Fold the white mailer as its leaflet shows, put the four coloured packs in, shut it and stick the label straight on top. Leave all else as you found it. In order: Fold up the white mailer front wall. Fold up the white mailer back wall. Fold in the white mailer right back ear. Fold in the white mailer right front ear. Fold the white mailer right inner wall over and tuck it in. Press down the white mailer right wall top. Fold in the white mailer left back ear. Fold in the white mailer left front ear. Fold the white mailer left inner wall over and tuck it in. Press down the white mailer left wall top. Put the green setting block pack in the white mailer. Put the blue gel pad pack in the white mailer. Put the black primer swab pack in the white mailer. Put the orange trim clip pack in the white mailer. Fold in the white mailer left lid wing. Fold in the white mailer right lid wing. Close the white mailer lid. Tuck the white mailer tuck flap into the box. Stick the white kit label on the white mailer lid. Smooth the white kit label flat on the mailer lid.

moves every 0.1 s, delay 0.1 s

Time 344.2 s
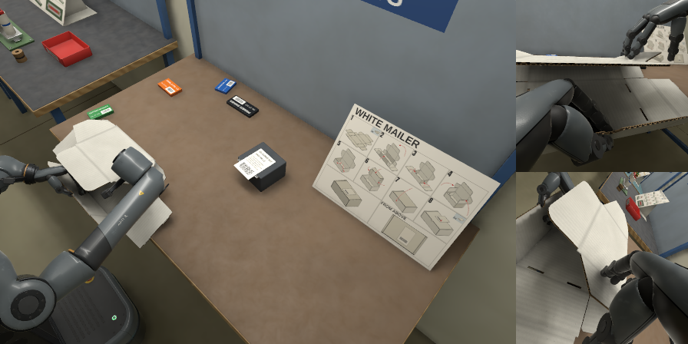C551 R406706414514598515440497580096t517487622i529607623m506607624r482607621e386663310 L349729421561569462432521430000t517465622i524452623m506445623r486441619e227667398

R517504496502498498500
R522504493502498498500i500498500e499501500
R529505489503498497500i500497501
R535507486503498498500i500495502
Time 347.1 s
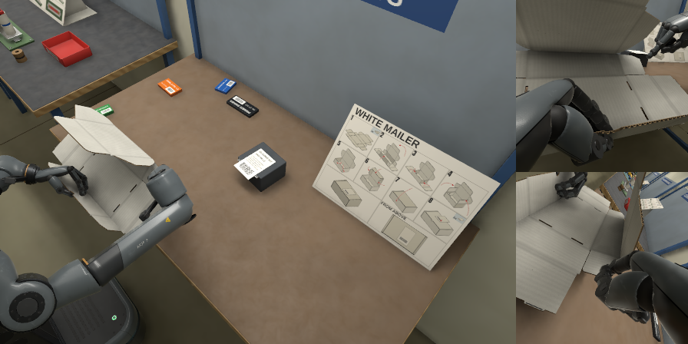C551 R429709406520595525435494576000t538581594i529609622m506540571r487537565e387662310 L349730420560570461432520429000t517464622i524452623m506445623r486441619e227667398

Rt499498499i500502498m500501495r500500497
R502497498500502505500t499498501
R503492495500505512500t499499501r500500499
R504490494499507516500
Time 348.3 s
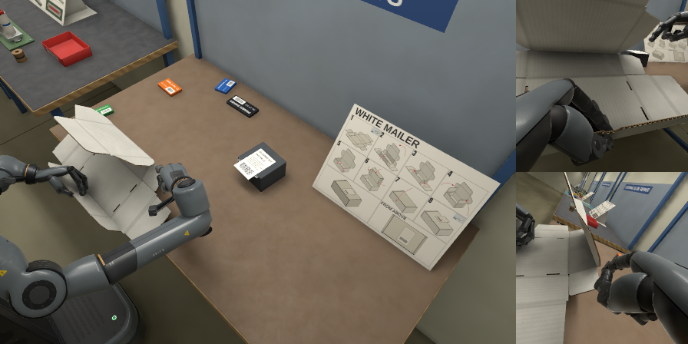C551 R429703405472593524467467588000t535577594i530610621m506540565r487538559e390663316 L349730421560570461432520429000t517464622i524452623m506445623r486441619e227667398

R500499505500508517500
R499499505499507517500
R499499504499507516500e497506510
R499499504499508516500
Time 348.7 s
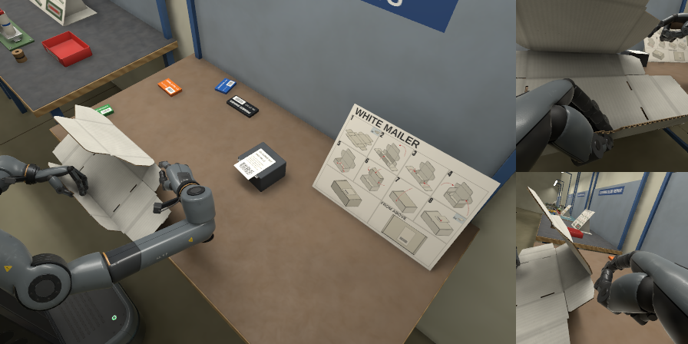C551 R428702406452583527486462591000t535577594i530610621m506540565r487538559e390664320 L349730420560570461432520429000t517464622i524452623m506445623r486441619e227667398

R498500504500508517500
R499499504500507517500
R499500504500507517500
R499500505499508517500
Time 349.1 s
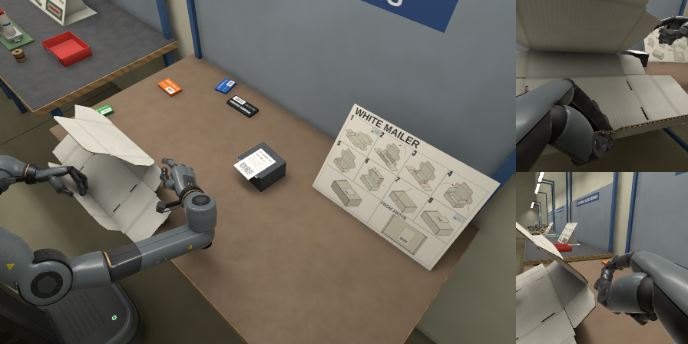C551 R427701408436569533506461592000t535577594i530610621m506540565r487538559e389666323 L349730421560570461432520429000t517464622i524452623m506445623r486441619e227667398

R498500504499508517500
R498499504500507517500
R498500504500507517500
R498500504499508517500
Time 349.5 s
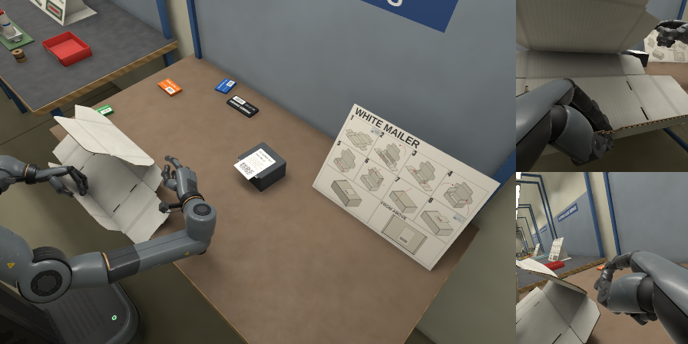C551 R426700410424551541525466590000t535577594i530610621m506540565r487538559e386668325 L349730421560570461432520429000t517464622i524452623m506445623r486441619e227667398

R498500504499508516500
R498500504500507516500
R498500504500507517500
R497500504500508517500 Lt505471486r499501500
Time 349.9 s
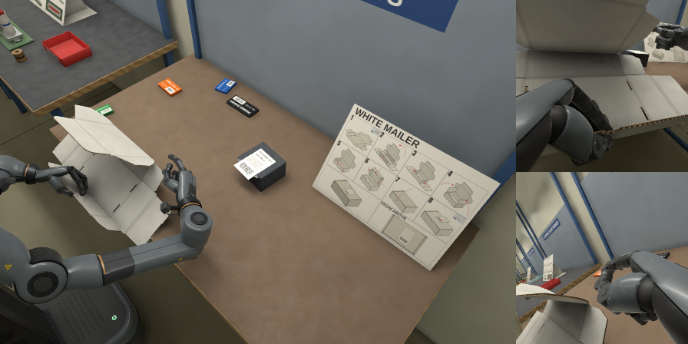C551 R425699412419532549543475587000t535577594i530610621m506540565r487538559e383671326 L349730421560570461432520429000t517464622i524452623m506445623r486441619e227667398

R497500504499508517500
R497499504499508517500
R497499504500507517500
R496500504500507517500
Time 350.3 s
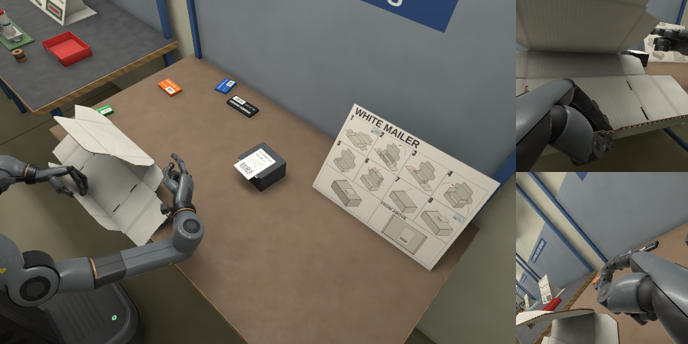C551 R424698414419512558557489581000t535577594i530610621m506540565r487538559e377674326 L349730420560570461432520429000t517464622i524452623m506445623r486441619e227667398

R497500504499508517500
R498500503500506513500e485506500
hold
hold
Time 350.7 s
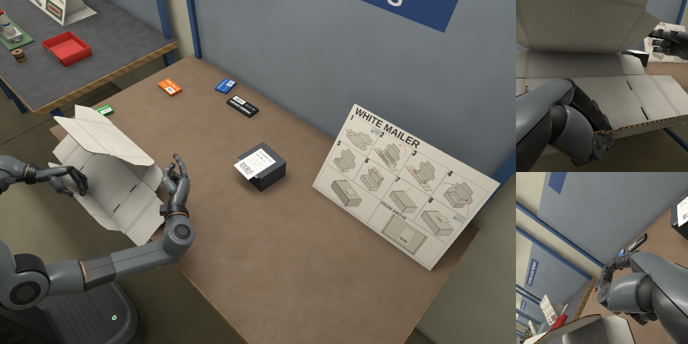C551 R423697415424495565565502576000t535577594i530610621m506540565r487538559e371677325 L349730420560570461432520429000t517464622i524452623m506445623r486441619e227667398

hold
R500500500
Rt500492509m500499505r500499501
Rt496466526i500498501m500503527r501495514
Rt490438530i500497503m500530553r500513548
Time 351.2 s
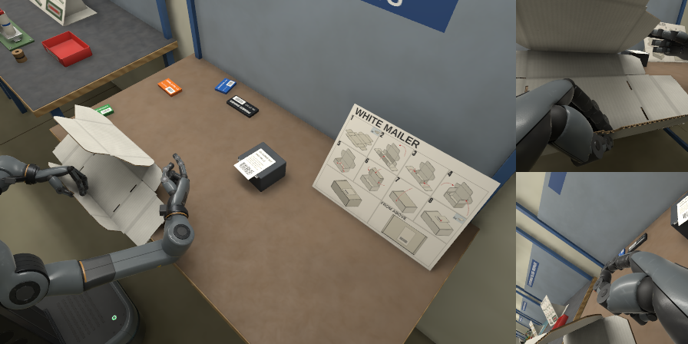C551 R422697415424495565565502576000t535572600i529610621m506539569r487536561e370677325 L349730420560570461432520429000t517464622i524452623m506445623r486441619e227667398

Rt486429518m500554550r497545559
Rt486443502m500561528r495570541
Rt491467495r496550514
Rm500518499r498523500
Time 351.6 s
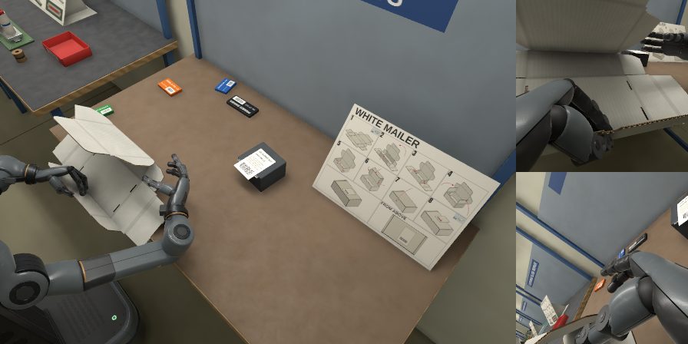C551 R422697415424495565565502576089t520496624i529607623m506597626r484589624e370677325 L349730421560570461432520429000t517464622i524452623m506445623r486441619e227667398

Rm500506499r499512498
hold
hold
Rr500501499
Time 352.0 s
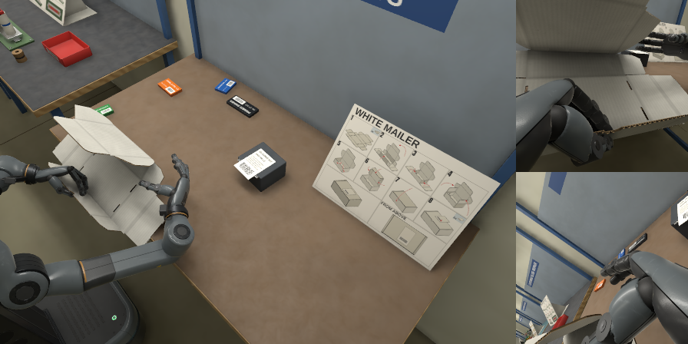C551 R422697415424495565565502576096t517487622i529607623m506607625r482606622e370677325 L349730421560570461432520429000t517464622i524452623m506445623r486441619e227667398

hold
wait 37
R491501507501500499500t499507502i499492502m500495500r500495500
R482501514502501498500t499510502i499489502m500492500r501492500
R478502517503501497500t500511502m500488500r501488500
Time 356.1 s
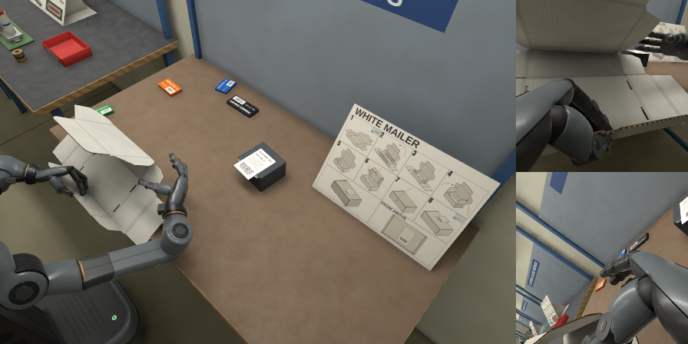C551 R420698417424495565565500576096t517490623i529602624m506604625r482603621e370677325 L349730421560570461432520429000t517464622i524452623m506445623r486441619e227667398

R479502516503500497500t500509501i499494500m500488500r501488500
R483501514t500510500i499491500m500489500r501489500
R487501512501500499500t500504500i500498500m500500501r500497500
R489501511t501518500i499491500m500497500r500497500
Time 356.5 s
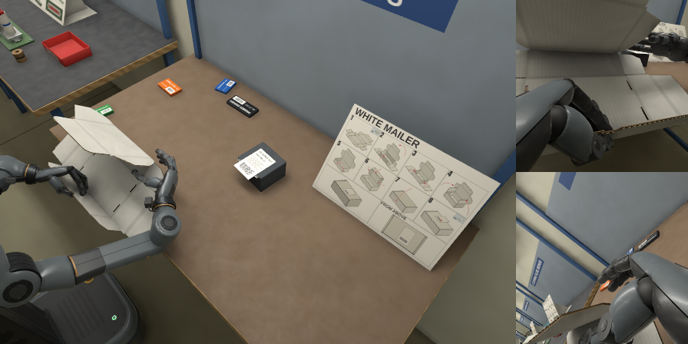C551 R412698423424496565565496576070t517504624i528590625m506590625r484589621e364679327 L349730421560570461432520429000t517464622i524452623m506445623r486441619e227667398

R489500511t500502500i500497500m500495500r500496500e492502506
R490500511t500504499i499493499m500489499r501490500e492502506
R490500510t499502500i499490500m500488500r501493500
R491500509t500503500i500498500m500499500
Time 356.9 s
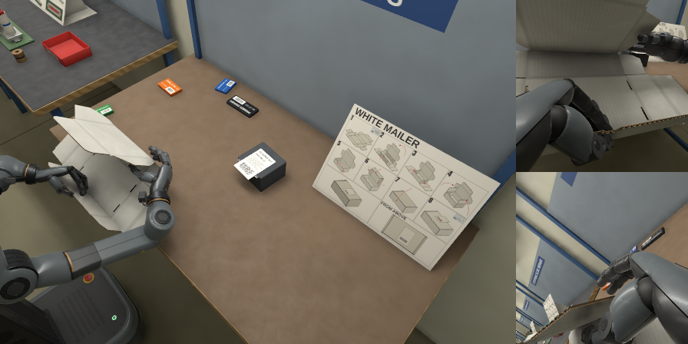C551 R407698428424496565565495575056t517510624i527584625m506583625r484582621e361680329 L349730421560570461432520429000t517464622i524452623m506445623r486441619e227667398

R493500507t501516498i500493499m500497499r500496500
Rt500500499i500497500m500497500r500498500
Rt500501500i500496500m500495500r500497500
Rt500509499i500494500m500497500r500498500
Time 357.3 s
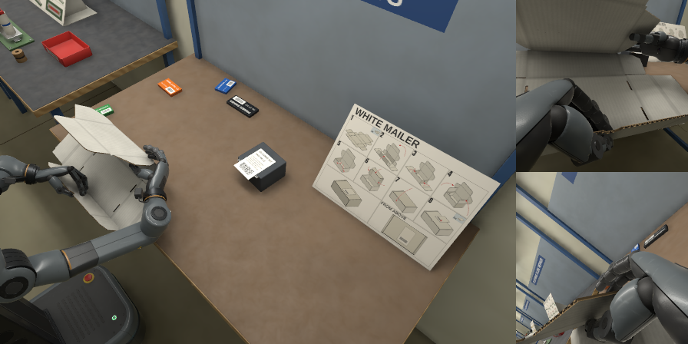C551 R405698430424496565565495575043t517518623i526577625m506578624r485578621e359681330 L349730421560570461432520429000t517464622i524452623m506445623r486441619e227667398

Rt500501500i500499500m500499500
hold
hold
Rr500499500
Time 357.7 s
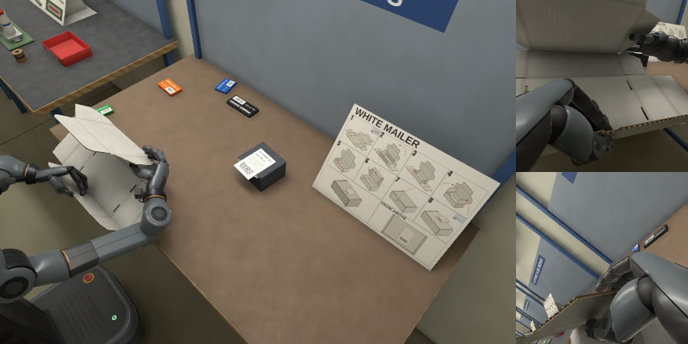C551 R405698430424496565565495575040t517519623i526575625m506576624r485577621e359681330 L349730421560570461432520429000t517464622i524452623m506445623r486441619e227667398

hold
R499500500
R499499499r500499500
R497497497
R495495495r500498500
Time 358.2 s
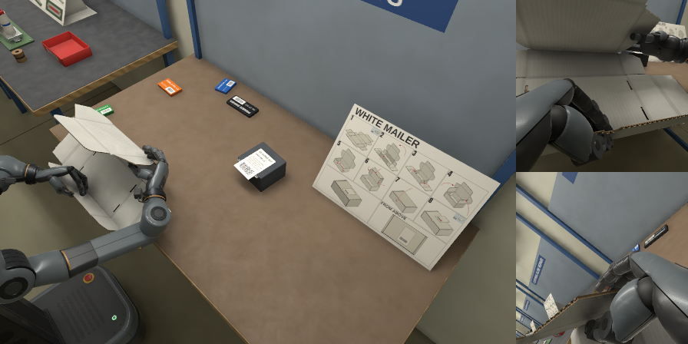C551 R404698430424496565565495575041t517518623i526575625m506576624r485577621e359681329 L349730421560570461432520429000t517464622i524452623m506445623r486441619e227667398

R494494494
R494494494
R493495493501500499500
R492496492r500497499
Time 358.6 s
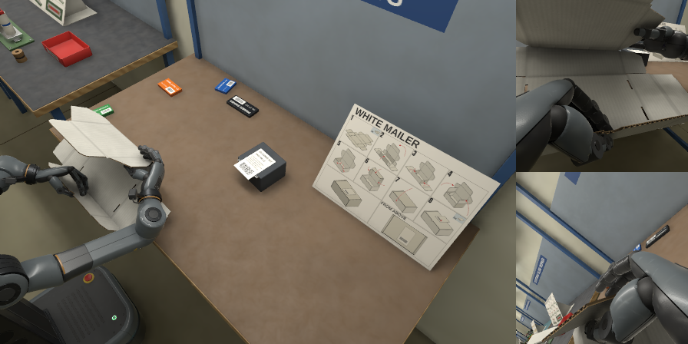C551 R402695427424496565565495575042t517518623i526575625m506576624r485577621e356681326 L349731421560570461432520429000t517464622i524452623m506445623r486441619e227667398

R492496492502500499500 Lt506471487r499502499
R492496491502499499500 Lr499502499
R491498491501499499500 Lr499501500
R491499491501500499500
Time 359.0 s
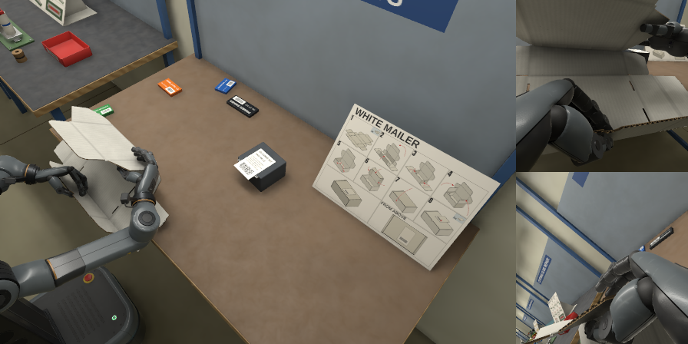C551 R398693424424496565565491575042t517518623i526575625m506576624r485576621e353681323 L349731421560570461432519430000t517464622i524452623m506446623r486441619e227667398

R490499490501500499500
R489500490t501500501 Lm500511494r499502499
R489501490 Lt503471486r500501500
R489502490501499500500
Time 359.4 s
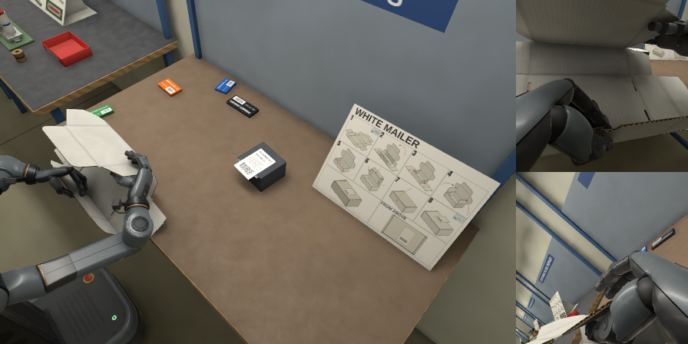C551 R395693419424497565565489575043t516517624i526575625m506576624r485578621e349680319 L349731421559571461431519430000t516464622i524452623m506447622r486442619e227667398

R488503490r500495500e493498489
R488505491t502502500r501494500e494497488
R488506491499499501500r501493500e493497489 L503497501500500499500
R488505491t503502500r501492500
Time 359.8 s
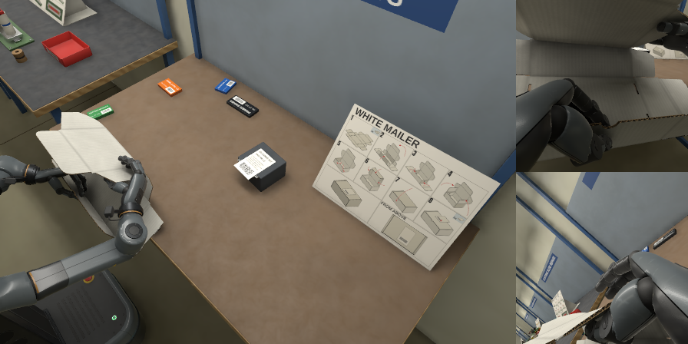C551 R391694415424497565565487575043t515517624i526575625m506576624r484579621e346679315 L348731420559571461431518430000t515464622i524452623m506449622r486442619e227667398

R491505495499499501500r501491500 L504497501t505470486i498518490m500507495r500501500
R494504499
R496504501t503503499r501490499
R496504501498499503500r501489499
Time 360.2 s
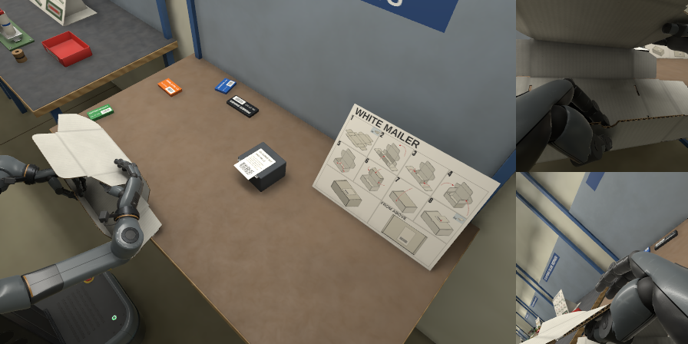C551 R389694413424497565565484575043t516516624i526575625m506576624r484580621e344679313 L348731420558571461431518430000t515465622i524452623m506450621r486443619e227667399

Rt504503499 Lm500505497r500501500
Rt504504500r501488499
R497503502t504501500i500504500m500503500r501491499
R500502505t504497500i501507500m500506500r500495499
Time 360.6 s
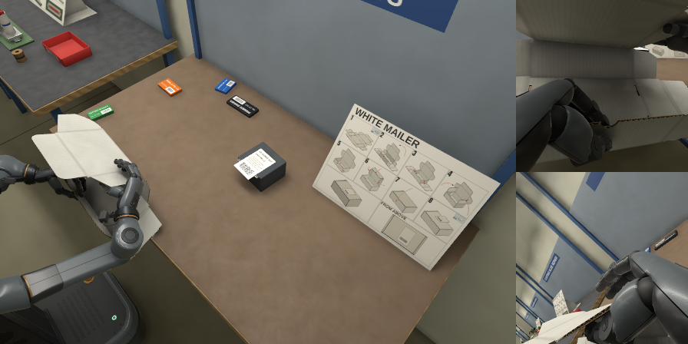C551 R389694413424497565565484574044t516516623i526575625m506576624r485579621e344679313 L348731420558571461431518430000t515465622i524452623m506450621r487444619e227667399

R503501508497499504500t504500500i500503500m500503500r501493499
R505500509t504494500i501506500m500506500r500499500
R506499509t504497500i500502500m500502500r500499500
R506498509498500502500t503491500i501507500m500507500r500504500
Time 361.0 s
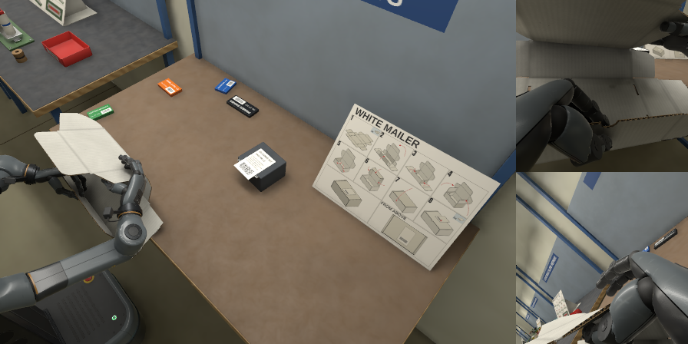C551 R391694415424496565565486575055t518511623i527583625m506583624r485579621e346679315 L349731421559571461431518430000t515464622i524452623m506449621r487444619e227667398

R507498510498500502500t501496500i500502500m500502500 Lt506470486i498519489m500505497r500501500
R508499510498500502500t500491500i501506500m500506500r499508500
R509500510498500502500t499495500i500502500m500502500
R510500511498500502500t498492500i501506500m500507500r499511500 Lt507470486r500502499
